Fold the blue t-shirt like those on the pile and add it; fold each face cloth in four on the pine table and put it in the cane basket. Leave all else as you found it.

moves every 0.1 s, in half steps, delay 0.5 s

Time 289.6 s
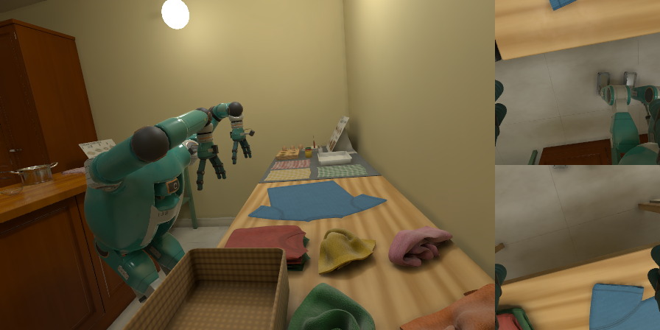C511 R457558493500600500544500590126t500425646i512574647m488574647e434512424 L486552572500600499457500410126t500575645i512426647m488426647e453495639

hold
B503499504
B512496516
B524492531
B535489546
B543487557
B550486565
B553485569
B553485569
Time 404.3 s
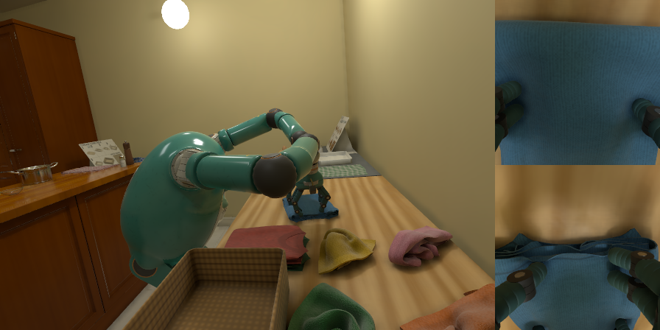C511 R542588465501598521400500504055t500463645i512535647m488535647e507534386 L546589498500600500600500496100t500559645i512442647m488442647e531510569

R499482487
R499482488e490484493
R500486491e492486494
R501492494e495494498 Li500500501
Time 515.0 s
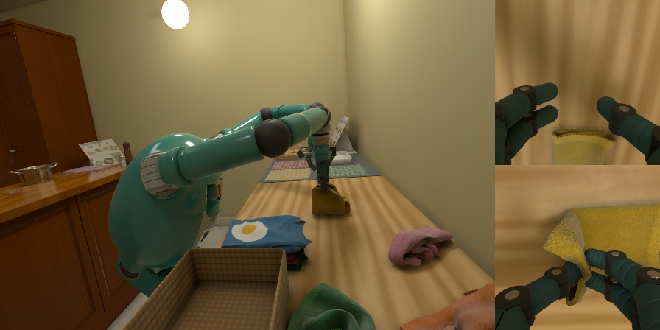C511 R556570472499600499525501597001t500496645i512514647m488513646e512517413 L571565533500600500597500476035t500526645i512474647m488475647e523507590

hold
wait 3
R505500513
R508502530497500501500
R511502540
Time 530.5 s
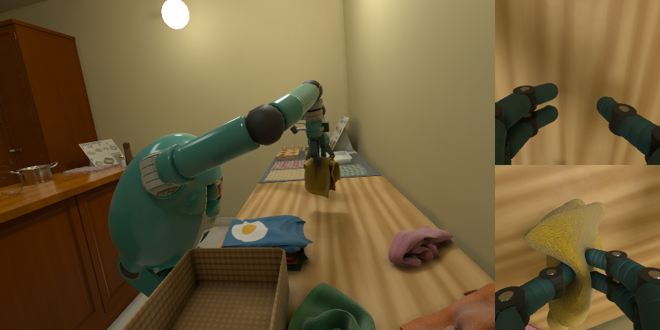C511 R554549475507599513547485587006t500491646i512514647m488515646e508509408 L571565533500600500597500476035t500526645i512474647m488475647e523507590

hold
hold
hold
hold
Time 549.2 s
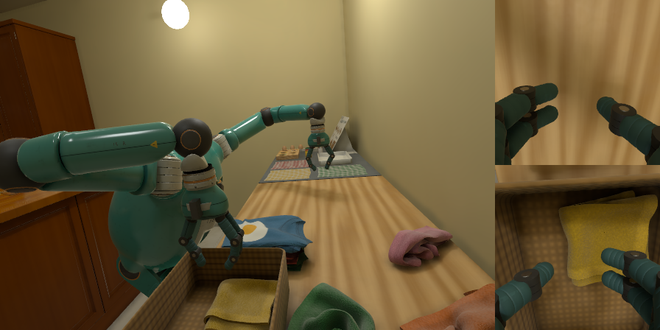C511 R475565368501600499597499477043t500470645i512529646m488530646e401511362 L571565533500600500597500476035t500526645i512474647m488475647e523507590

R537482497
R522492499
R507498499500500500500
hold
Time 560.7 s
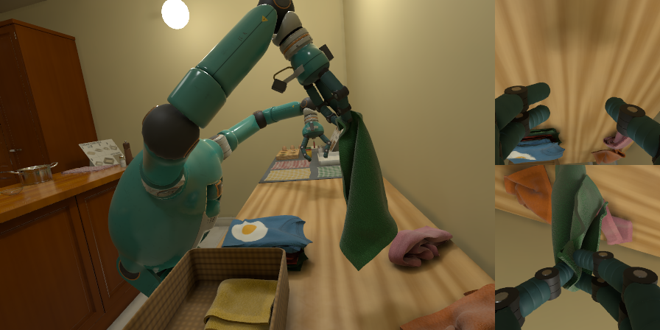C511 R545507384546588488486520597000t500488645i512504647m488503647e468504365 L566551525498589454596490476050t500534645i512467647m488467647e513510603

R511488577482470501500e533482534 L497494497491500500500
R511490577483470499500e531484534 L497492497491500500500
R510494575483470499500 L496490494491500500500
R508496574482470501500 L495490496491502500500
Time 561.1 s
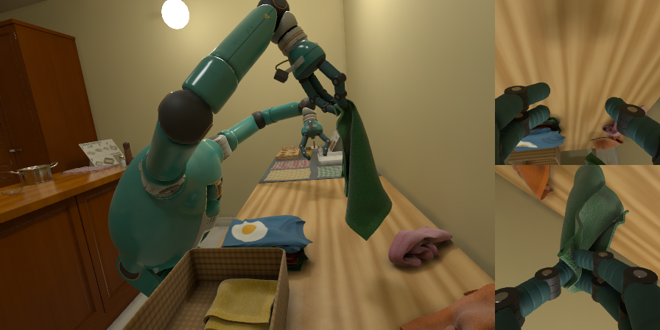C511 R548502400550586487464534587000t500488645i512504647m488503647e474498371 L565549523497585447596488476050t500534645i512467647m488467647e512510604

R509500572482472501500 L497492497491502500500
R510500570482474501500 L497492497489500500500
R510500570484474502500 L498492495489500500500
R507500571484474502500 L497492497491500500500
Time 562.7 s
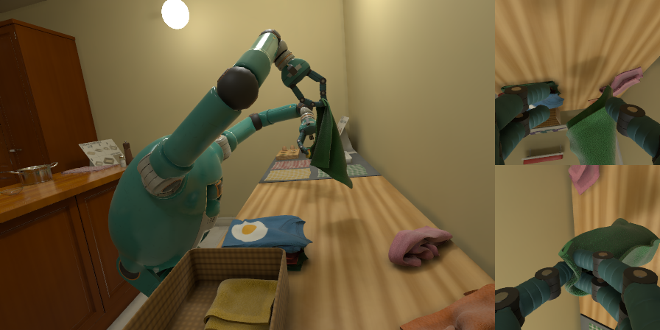C511 R555499457556582487420557519000t500488645i512504647m488503647e495487405 L562542519496570428596483478050t500534645i512467647m488467647e508512608

hold
hold
hold
hold
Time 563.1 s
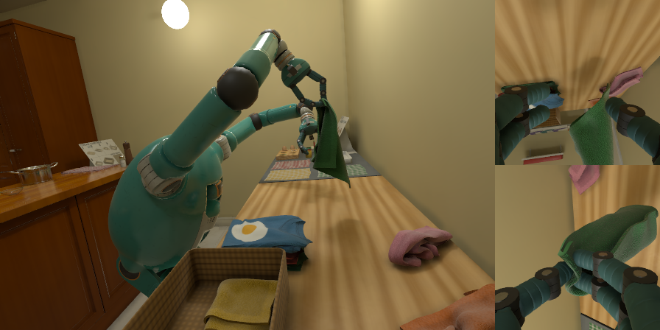C511 R555499457556582487421557519000t500488645i512504647m488503647e495487405 L563543519496570428596483478050t500534645i512467647m488467647e508512608

hold
hold
hold
hold
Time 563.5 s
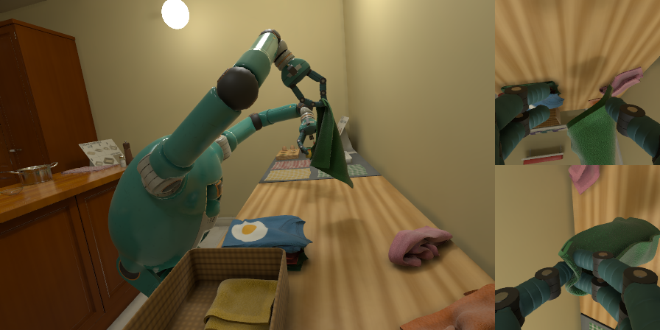C511 R555499457556582487421557520000t500488645i512504647m488503647e495487405 L563543519496570428596483478050t500534645i512467647m488467647e508512608

hold
hold
hold
hold
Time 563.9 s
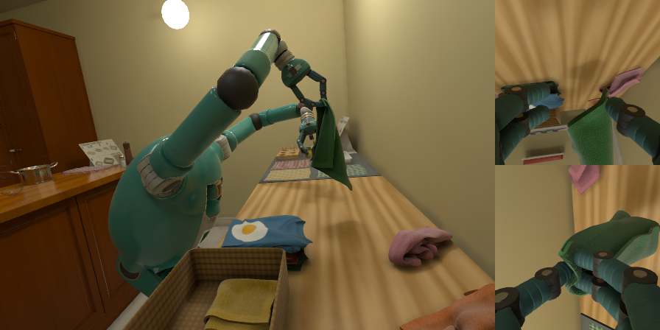C511 R555499457556582487421557520000t500488645i512504647m488503647e495487405 L563543519496570428596483478050t500534645i512467647m488467647e508512608

hold
hold
hold
hold
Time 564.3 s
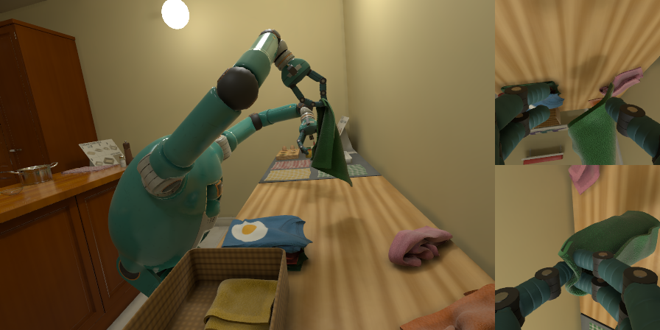C511 R555499457556582487421557520000t500488645i512504647m488503647e495487405 L563543519496570428596483478050t500534645i512467647m488467647e508512608

hold
hold
hold
hold
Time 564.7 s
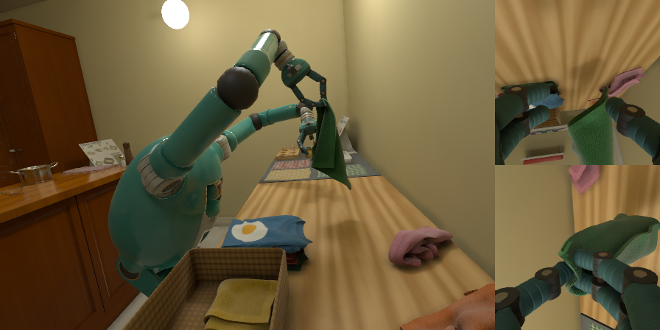C511 R555499457556582487421557520000t500488645i512504647m488503647e495487405 L563543519496570428596483478050t500534645i512467647m488467647e508512608

hold
hold
hold
hold
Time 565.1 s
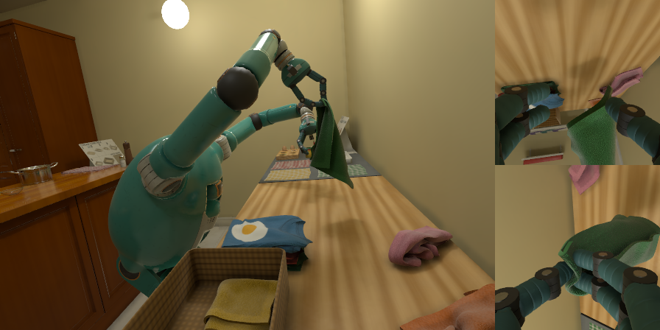C511 R555499457556582487421557520000t500488645i512504647m488503647e495487405 L563543519496570428596483478050t500534645i512467647m488467647e508512608

hold
hold
hold
hold
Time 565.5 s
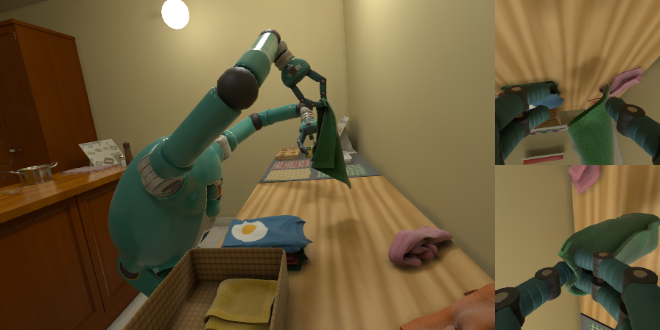C511 R555499457556582487421557520000t500488645i512504647m488503647e495487405 L563543519496570428596483478050t500534645i512467647m488467647e508512608

hold
hold
hold
hold
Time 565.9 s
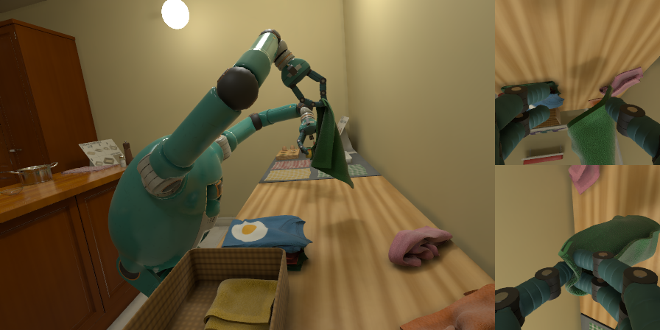C511 R555499457556582487421557520000t500488645i512504647m488503647e495487405 L563543519496570428596483478050t500534645i512467647m488467647e508512608

hold
hold
hold
hold
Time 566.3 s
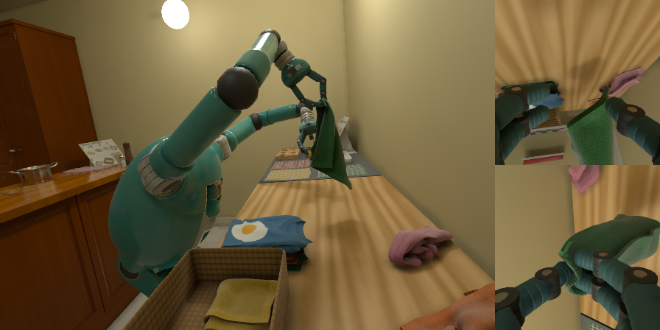C511 R555499457556582487421557520000t500488645i512504647m488503647e495487405 L563543519496570428596483478050t500534645i512467647m488467647e508512608

hold
R503502499489498504500
R503504497481496509500
R504504500475496511500
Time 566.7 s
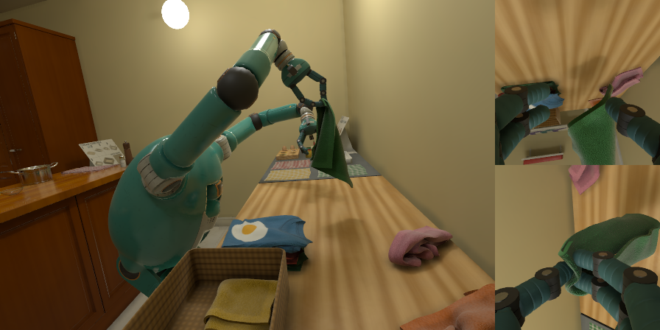C511 R555499457556582487421557520000t500488645i512504647m488503647e495487405 L563543519496570428596483478050t500534645i512467647m488467647e508512608

R503504497474496510500
R503506497471496511500e495478535
R504506495470496513500e490472537
R503504497469494515500
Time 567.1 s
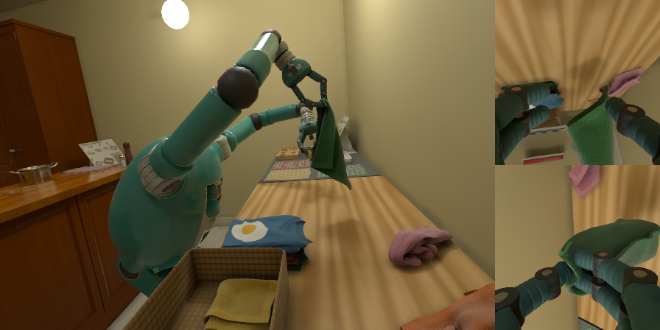C511 R555500456553583482418556514000t500488645i512504647m488503647e496486407 L562543519496570429596483478050t500534645i512467647m488467647e508512608

R506506496469494515500e499486541
R506508496467496514500e493482541
R506508496467496514500e491480544
R506506496467494514500e492484542
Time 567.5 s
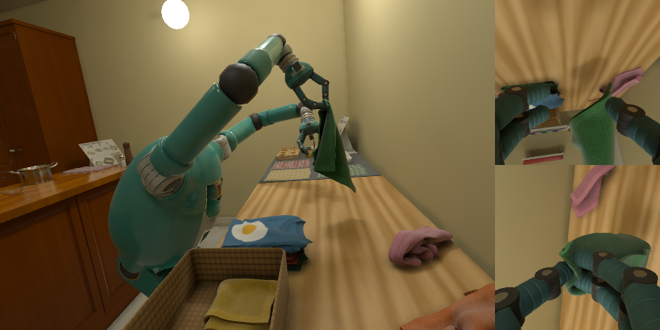C511 R556501455546581463413548498000t500488645i512504647m488503647e495482415 L562542519496570429596483477050t500534645i512467647m488467647e508512608

R506506496467494514500e493488541
R504508495468494512500e494490539
R504508495470494513500e494492537
R503506497473496512500e495496535
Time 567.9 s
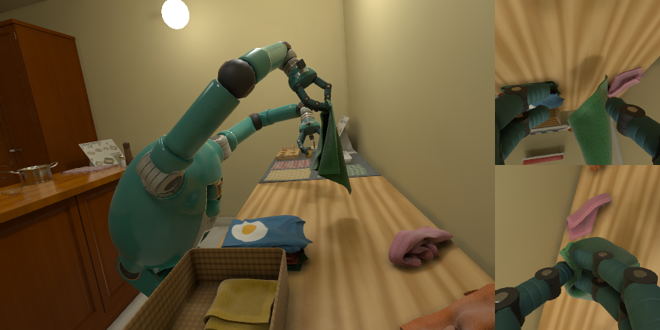C511 R557503453538574445408536484000t500488645i512504647m488503647e494478424 L562542519496570429596483478050t500534645i512467647m488467647e508512608

R503506497475496513500
R503506497475496511500e498500528
R504506495479496508500
R501502498487498505500
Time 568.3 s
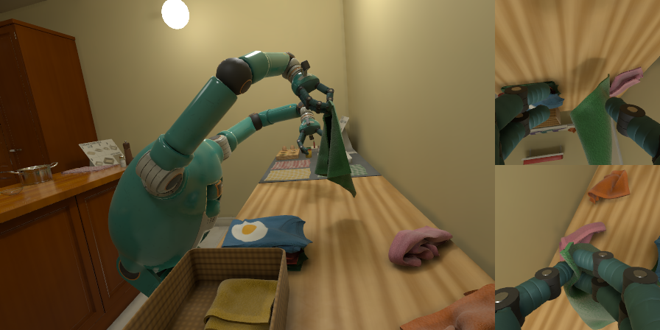C511 R558504452535565432406523474000t500488645i512504647m488503647e493476433 L563543519495570429596483477050t500534645i512467647m488467647e508512608

hold
hold
hold
hold
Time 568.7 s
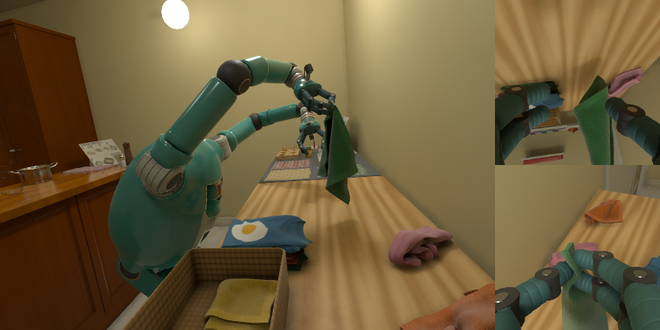C511 R559505451532554422406510469000t500488645i512504647m488503647e493476439 L563542519496570428596483478050t500534645i512467647m488467647e508512608

hold
hold
hold
hold
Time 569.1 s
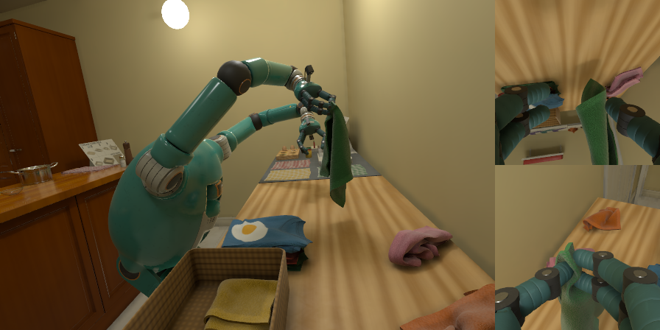C511 R559505451531553421406509468000t500488645i512504647m488503647e493476440 L563543519496570428596483478050t500534645i512467647m488467647e508512608

hold
hold
hold
hold
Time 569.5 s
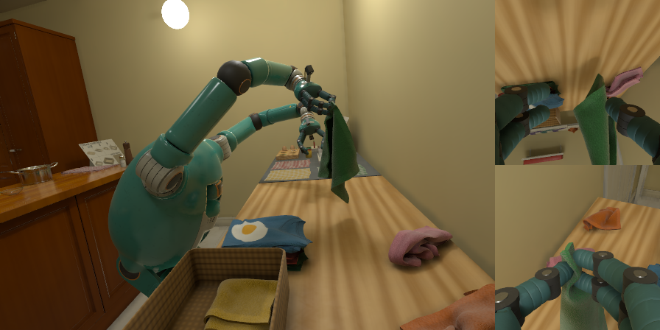C511 R559505451531553421406509468000t500488645i512504647m488503647e493476440 L563543519496570429596483478050t500534645i512467647m488467647e508512608

hold
hold
hold
hold
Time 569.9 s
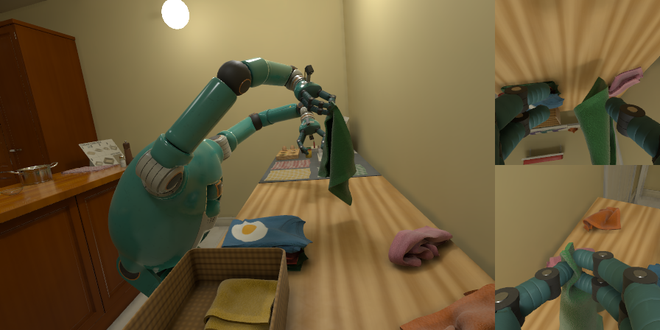C511 R559505451531553421406509468000t500488645i512504647m488503647e493476440 L563543519496570429596483478050t500534645i512467647m488467647e508512608

hold
hold
hold
hold
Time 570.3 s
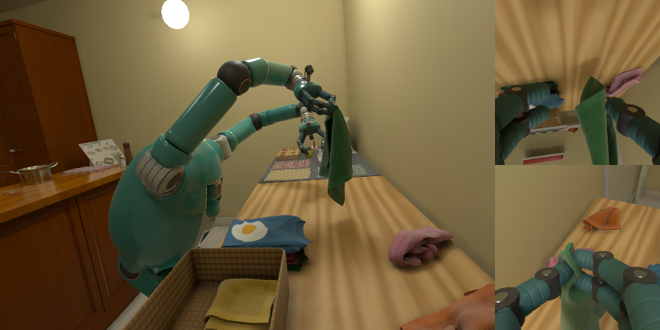C511 R559505451531553421406509468000t500488645i512504647m488503647e493476440 L563543519496570429596483478050t500534645i512467647m488467647e508512608

hold
hold
hold
hold
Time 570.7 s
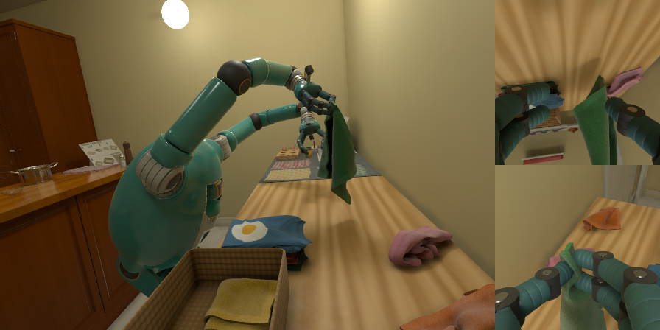C511 R559505451531553421406509468000t500488645i512504647m488503647e493476440 L563543519496570428596483478050t500534645i512467647m488467647e508512608

hold
hold
hold
hold
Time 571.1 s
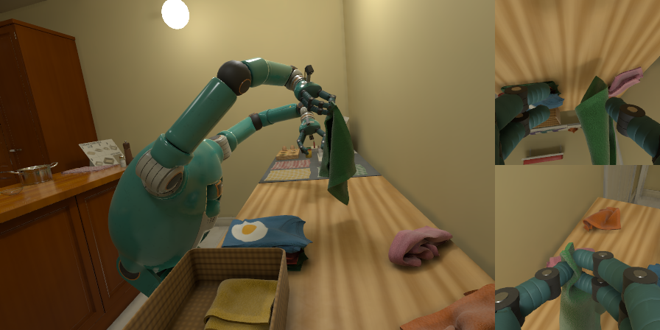C511 R559505451531553421406509468000t500488645i512504647m488503647e493476440 L563543519496570428596483478050t500534645i512467647m488467647e508512608

hold
hold
hold
hold
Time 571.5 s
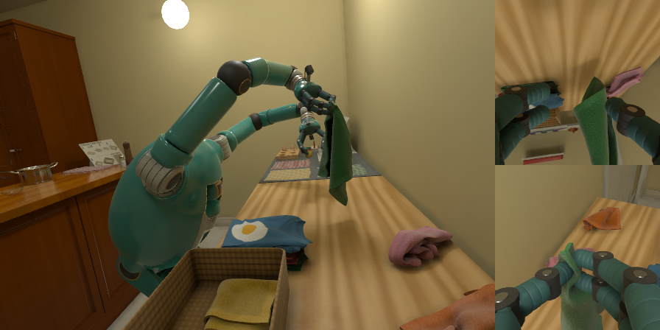C511 R559505451531553421406509468000t500488645i512504647m488503647e493476440 L563543519496570428596483478050t500534645i512467647m488467647e508512608

hold
hold
hold
hold
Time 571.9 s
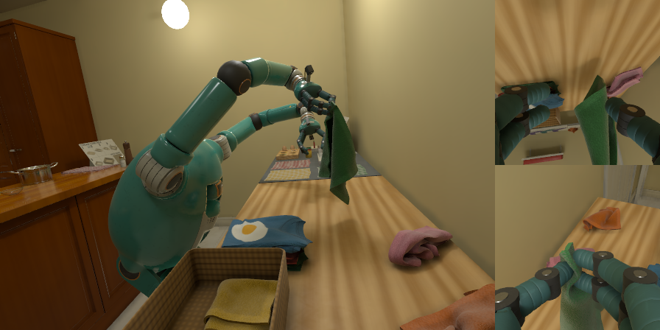C511 R559505451531553421406509468000t500488645i512504647m488503647e493476440 L563543519496570428596483478050t500534645i512467647m488467647e508512608

hold
hold
hold
hold
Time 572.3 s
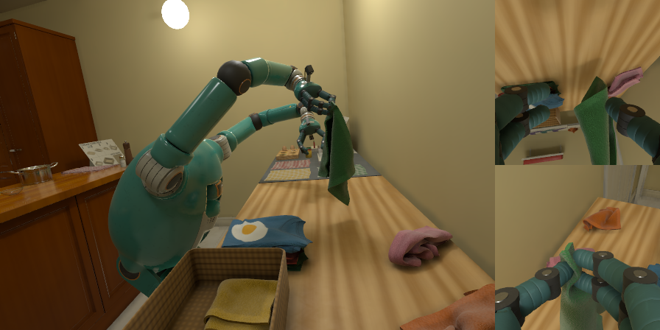C511 R559505451531553421406509468000t500488645i512504647m488503647e493476440 L563543519496570428596483478050t500534645i512467647m488467647e508512608

hold
hold
hold
R499500502518506495500e496496494
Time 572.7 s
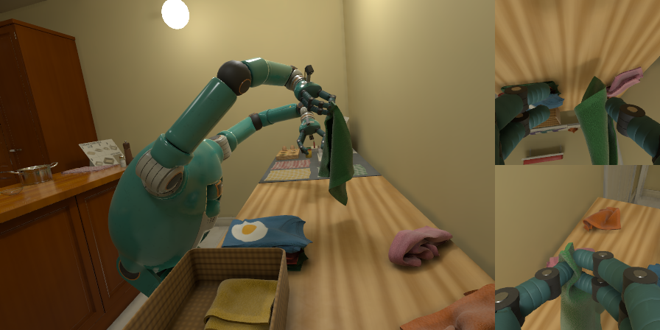C511 R559505451531553421406509468000t500488645i512504647m488503647e493476440 L563543519496570428596483478050t500534645i512467647m488467647e508512608

R498500504534512489500
R497500503541516486500
R495500502544518485500
R494500504546518486500
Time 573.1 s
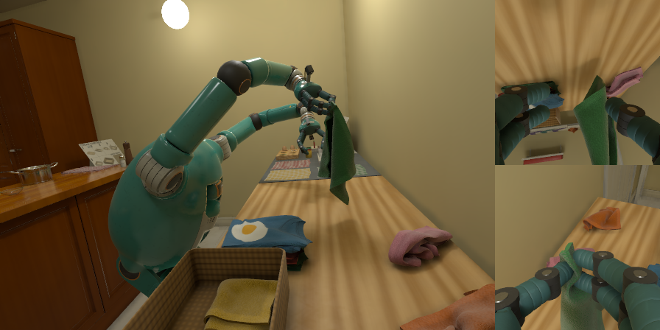C511 R559505451531554422405510469000t500488645i512504647m488503647e493476440 L563543519496570428596483478050t500534645i512467647m488467647e508512608

R494500504549518485500e491492452
R493500501551520484500
R492498503554522483500
R492500503554526483500
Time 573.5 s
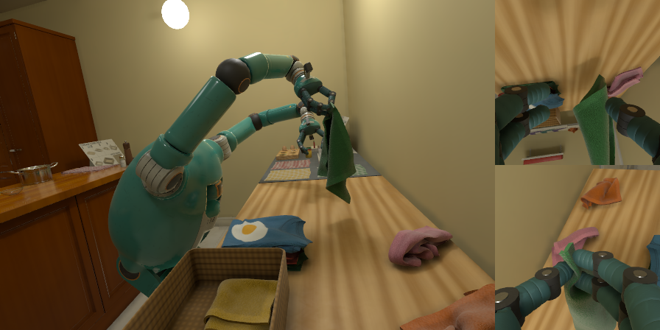C511 R558506452529571436405526485000t500488645i512503646m488503647e492475434 L563543519496570428596483478050t500534645i512467647m488467647e508512608

R492502503551532484500e484500438
R492502503547542488500
R491500505540550494500
R490502507538554498500e504516476
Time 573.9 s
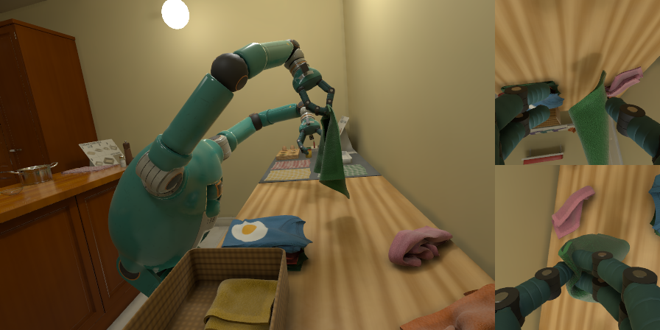C511 R556506454532588466409539516000t500488645i512503646m488503647e490475422 L562542519496570428596483478050t500534645i512467647m488467647e508512608

R489502506541556497500
R489504504541558497500
R489502506541558497500e499516464
R489502506540558498500e500522461
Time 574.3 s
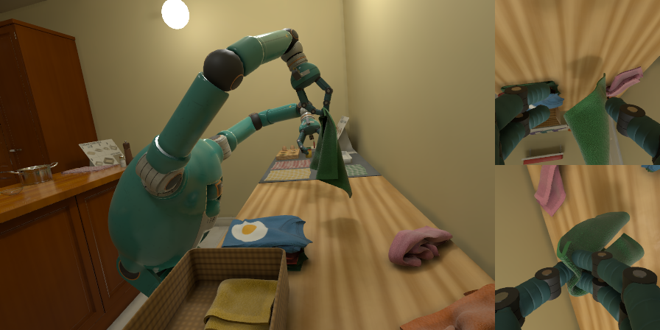C511 R554507455532593484422536552000t500488645i512503646m488504647e488475411 L562542519496570428596483478050t500534645i512467647m488467647e508512608

R489502504540556498500e500524461
R489502504536556503500e498518471
R491502505533558508500
R492502507529558513500
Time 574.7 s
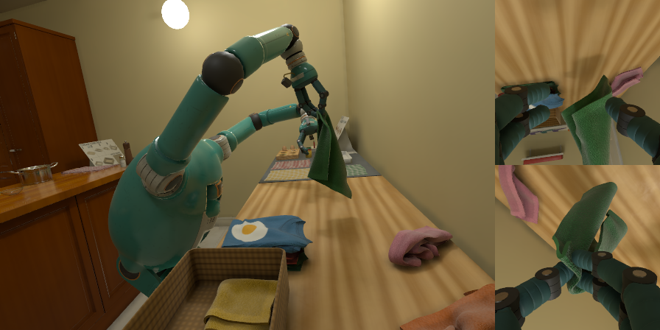C511 R552507457532595502459512591000t500488645i512503646m488504647e488479404 L562542519496570428596483478050t500534645i512467647m488467647e508512608

R493502506527554519500
R493502506528552521500
R494502504526552520500e505512494
R494502504524550520500
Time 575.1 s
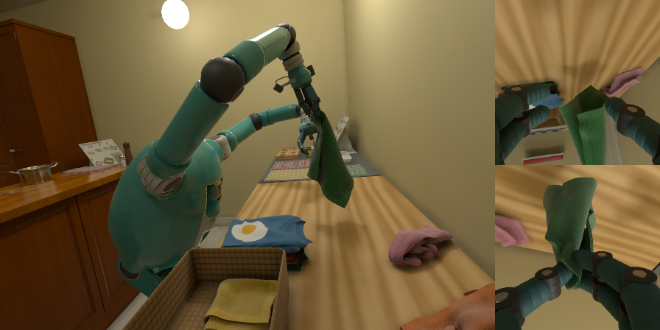C511 R550508458533594512496489599000t500488645i512503646m488504647e488482398 L563543519495570429596483478050t500534645i512467647m488467647e508512608

R496502505525548518500
R496502505523546517500
R494502504521544516500
R494502504519542515500
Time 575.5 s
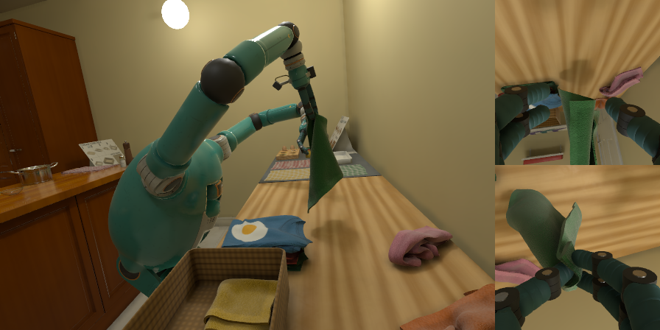C511 R548508459526595519538472588000t500488645i512503646m488504647e488483397 L563543519496570428596483478050t500534645i512467647m488467647e508512608

R497502503518536514500
R497502501511522509500
hold
hold
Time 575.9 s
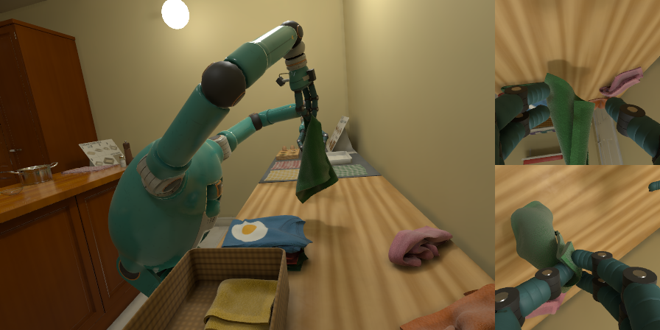C511 R547509461522594527570466563000t500488645i512503646m488504647e488485395 L563543519496570428596483478050t500534645i512467647m488467647e508512608

hold
hold
hold
hold
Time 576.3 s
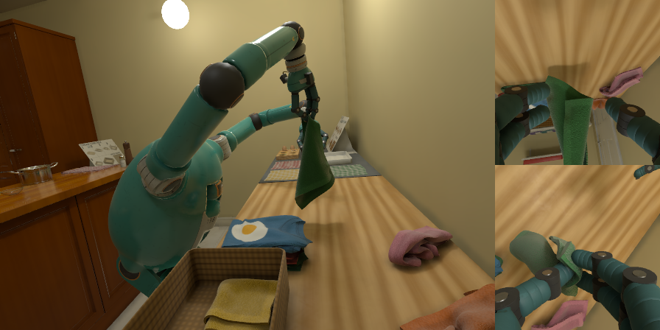C511 R546509461520593532582466547000t500488645i512503646m488504647e487485393 L563543519496570428596483478050t500534645i512467647m488467647e508512608

hold
hold
hold
hold
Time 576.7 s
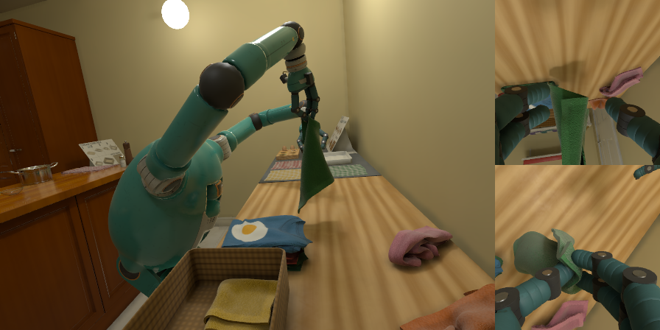C511 R546509461520593532582466547000t500488645i512503646m488504647e487485393 L563543519496570429596483478050t500534645i512467647m488467647e508512608

hold
hold
hold
hold
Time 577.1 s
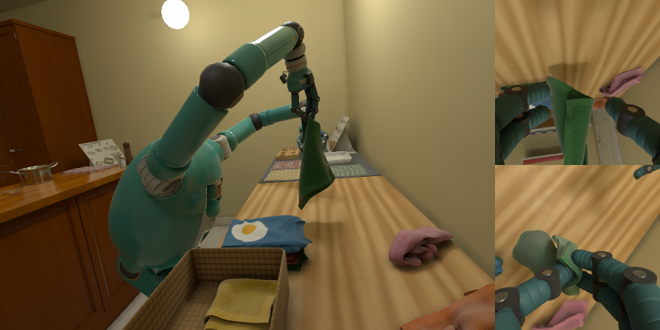C511 R546509461520593532582466547000t500488645i512503646m488504647e487485393 L563543519496570428596483478050t500534645i512467647m488467647e508512608

hold
hold
hold
hold
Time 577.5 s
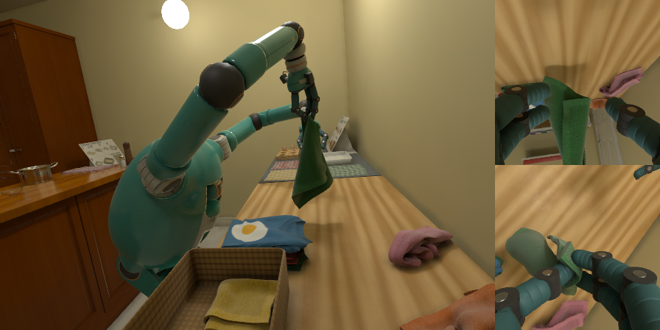C511 R546509461520593532582466547000t500488645i512503646m488504647e487485393 L563543519496570428596483478050t500534645i512467647m488467647e508512608

hold
hold
hold
hold
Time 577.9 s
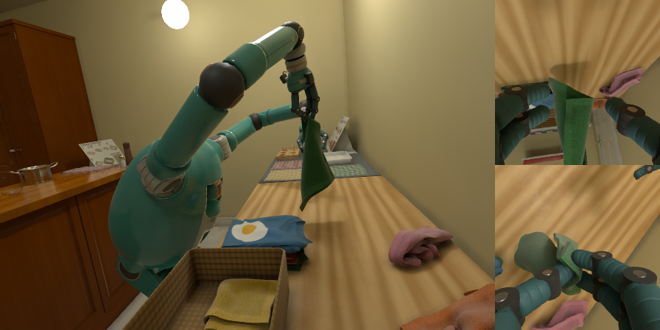C511 R546509461520593532582466547000t500488645i512503646m488504647e487485393 L563543519496570428596483478050t500534645i512467647m488467647e508512608

hold
hold
hold
hold
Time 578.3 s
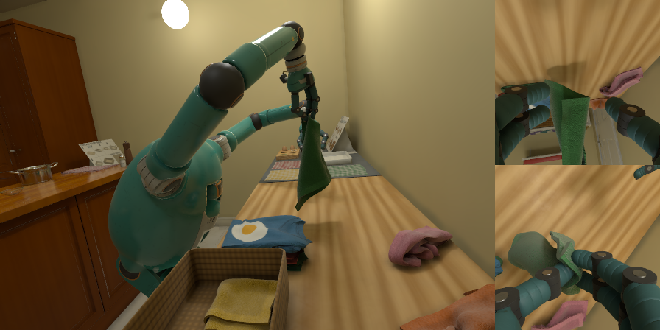C511 R546509461520593532582466547000t500488645i512503646m488504647e487485393 L563543519496570428596483478050t500534645i512467647m488467647e508512608

hold
hold
hold
hold
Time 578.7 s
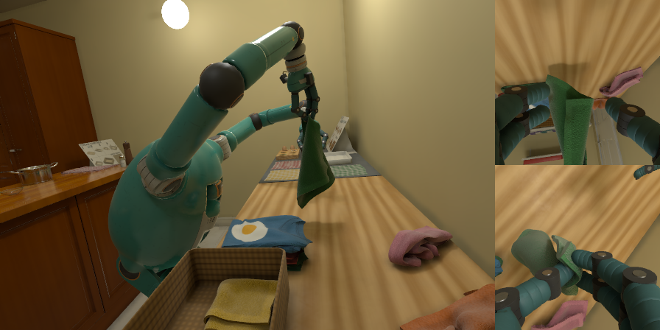C511 R546509461520593532582466547000t500488645i512503646m488504647e487485393 L563543519496570428596483478050t500534645i512467647m488467647e508512608

hold
hold
hold
hold
